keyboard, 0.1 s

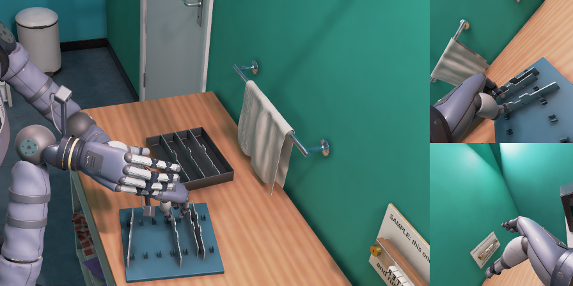R -48 691 858, 85 33 42, 51 -29 -81, 96, tips 15 -12 123, 21 106 124, 4 106 125, -13 107 122, -28 104 102. L -13 1135 1179, 6 98 20, -94 12 -31, 4, tips 16 -33 124, 16 -61 126, 7 -44 75, -10 -40 66, -21 -39 59. Base. Camera 1227, 5 60 80, 100 -8 0

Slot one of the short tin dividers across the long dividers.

L> f6 x1
